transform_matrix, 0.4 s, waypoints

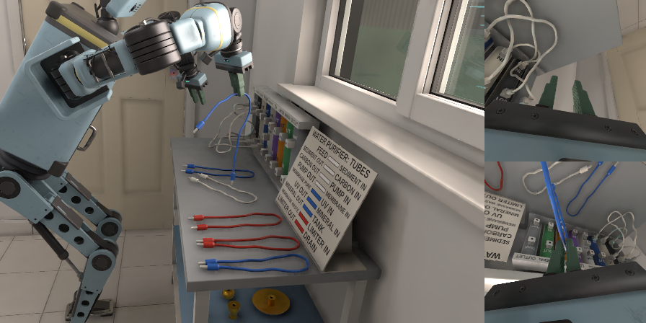R 523 -227 310, 29 18 -94, -56 83 -1, 5. L 452 171 193, 36 34 -87, -70 71 -1, 28. Base. Camera 268 -1382 524, 22 91 -35, 97 -21 8
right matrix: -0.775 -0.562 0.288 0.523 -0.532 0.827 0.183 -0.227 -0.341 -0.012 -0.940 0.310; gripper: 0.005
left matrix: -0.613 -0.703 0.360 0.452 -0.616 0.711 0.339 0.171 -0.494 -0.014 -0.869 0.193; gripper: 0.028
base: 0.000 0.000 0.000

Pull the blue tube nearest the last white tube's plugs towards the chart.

right matrix: -0.771 -0.566 0.291 0.503 -0.534 0.824 0.189 -0.235 -0.347 -0.009 -0.938 0.385; gripper: 0.000
left matrix: -0.614 -0.703 0.360 0.452 -0.616 0.711 0.339 0.171 -0.494 -0.014 -0.869 0.192
